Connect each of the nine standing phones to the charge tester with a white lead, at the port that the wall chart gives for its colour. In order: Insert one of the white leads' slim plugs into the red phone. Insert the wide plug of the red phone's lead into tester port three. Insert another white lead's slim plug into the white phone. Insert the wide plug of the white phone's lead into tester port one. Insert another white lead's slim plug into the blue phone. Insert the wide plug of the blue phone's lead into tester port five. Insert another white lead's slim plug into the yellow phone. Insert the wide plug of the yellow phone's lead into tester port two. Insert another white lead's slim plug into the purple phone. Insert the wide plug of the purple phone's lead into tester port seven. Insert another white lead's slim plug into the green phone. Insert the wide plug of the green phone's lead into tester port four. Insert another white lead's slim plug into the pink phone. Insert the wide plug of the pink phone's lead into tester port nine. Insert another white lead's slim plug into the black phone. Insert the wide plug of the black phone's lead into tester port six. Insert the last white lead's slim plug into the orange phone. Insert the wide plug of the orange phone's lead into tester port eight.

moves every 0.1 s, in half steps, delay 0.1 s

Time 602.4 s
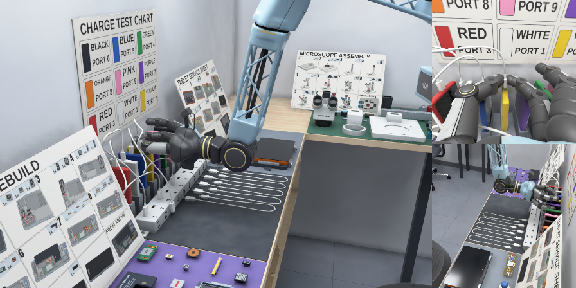C521 R450600510405502532532503595000t500490674i530573678m500513677r470573678e548489479

hold
hold
hold
R498508501r500503499
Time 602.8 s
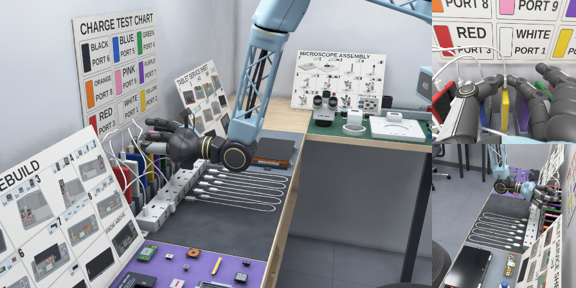C521 R450600511405502531531504595000t500490674i530573678m500513677r470571678e548489479

Rr500504499
hold
R501510502
R501512502
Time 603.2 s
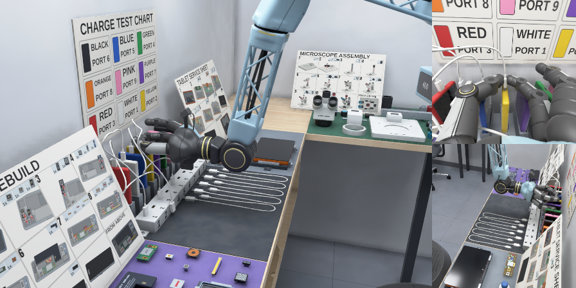C521 R450600511405501531531504595000t500490674i530573678m500513677r470572678e548489479

R501512502
R501512502
hold
hold
hold
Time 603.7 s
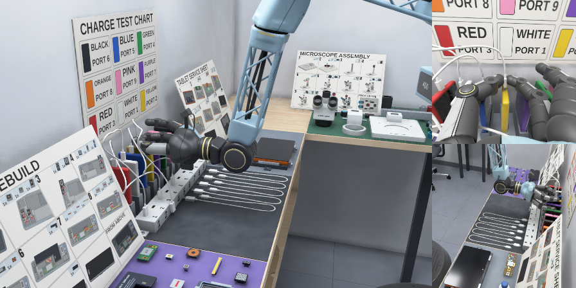C521 R450600511405501531531504595000t500490674i530573678m500513677r470572678e548490479

R501506502
R501502502
R501502502
hold
R501504502
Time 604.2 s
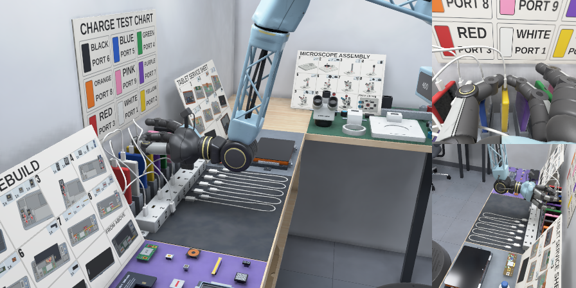C521 R450600511405502531531504595000t500490674i530573678m500513677r470572678e548489479

R501508502
R501510502
R501512502
hold
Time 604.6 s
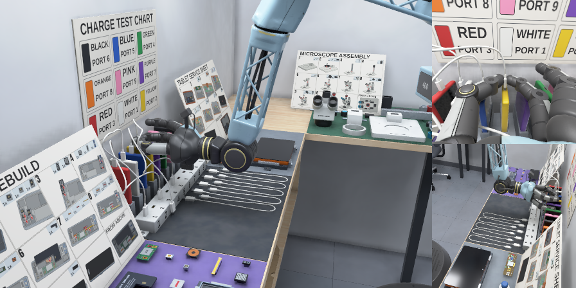C521 R450600510405501531531504595000t500490674i530573678m500513677r470572678e548489479

R501512502
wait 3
R501514502
hold
R501516502
R501514502
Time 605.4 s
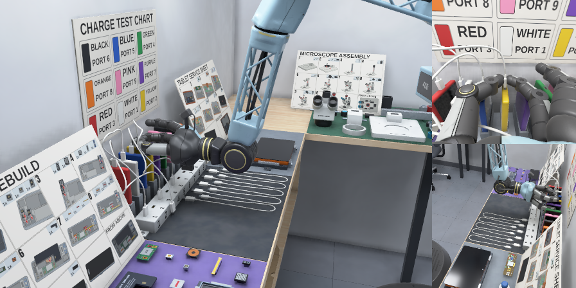C521 R450601510405501531531503595000t500490674i530573678m500513677r470572678e548490479

hold
hold
hold
R501516502
R501518502
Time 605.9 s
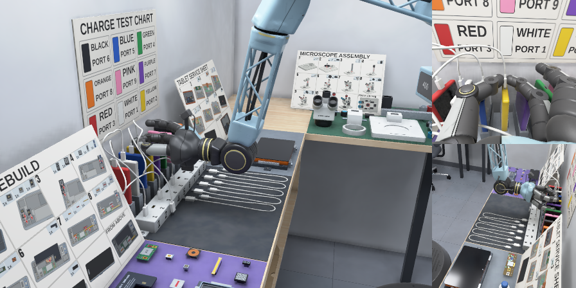C521 R450601510405501531531503595000t500490674i530573678m500513677r470572678e548490479

R501516502
R501516502
R499518503
hold
